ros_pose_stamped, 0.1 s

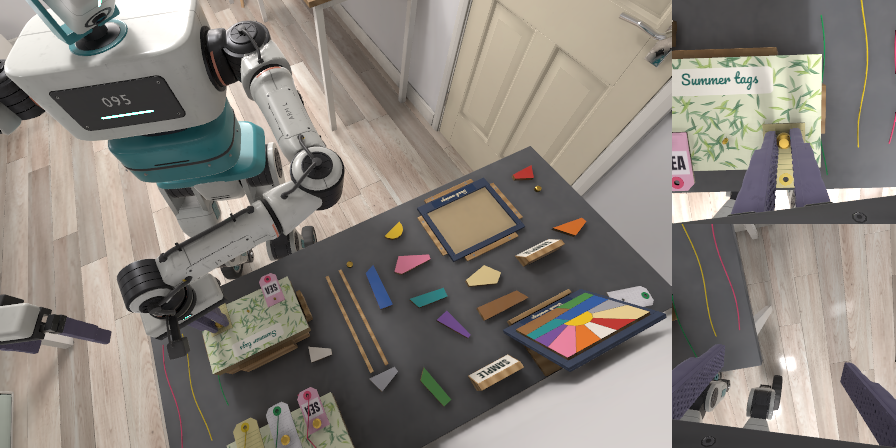R 510 -170 977, -1 0 -100, 0 -100 0, 128. L 492 84 897, 0 0 -100, 42 -91 0, 14. Base. Camera 676 377 1598, -48 -3 -88, 11 99 -9
right_pose: {position: {x: 0.5100, y: -0.1703, z: 0.9773}, orientation: {x: -1.000, y: 0.000, z: 0.003, w: 0.001}}
right_gripper: {position: 0.1280}
left_pose: {position: {x: 0.4919, y: 0.0840, z: 0.8968}, orientation: {x: -0.976, y: -0.216, z: 0.001, w: 0.001}}
left_gripper: {position: 0.0144}
base: {forward: 0.0000, left: 0.0000, turn_left: 0.000}

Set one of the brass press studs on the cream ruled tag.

right_pose: {position: {x: 0.5099, y: -0.1707, z: 0.9773}, orientation: {x: -1.000, y: 0.000, z: 0.003, w: 0.001}}
left_pose: {position: {x: 0.4919, y: 0.0840, z: 0.8948}, orientation: {x: -0.976, y: -0.216, z: 0.002, w: 0.001}}
left_gripper: {position: 0.0001}
base: {forward: 0.0000, left: 0.0000, turn_left: -0.001}
